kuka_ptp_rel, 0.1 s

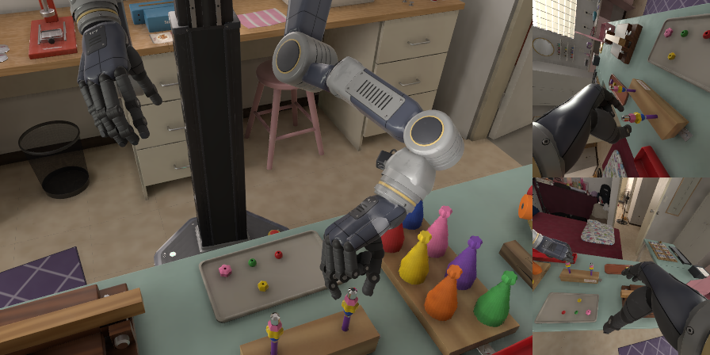R joints -12 3 13 142 9 -96 24, 389 -155 330, 21 36 -91, 96 -25 12, 96, tips 15 -12 123, 21 106 124, 4 106 125, -13 107 122, -28 104 102. L joints -19 45 45 53 17 -80 -127, 636 90 149, 50 -9 -86, 11 99 -4, 17, tips 15 -24 125, 15 -70 126, 7 -43 74, -10 -40 64, -21 -39 58. Torso joints 683. Base. Camera 984 -130 684, -74 20 -64, 25 97 0

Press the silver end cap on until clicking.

L: GRIP(17.8)
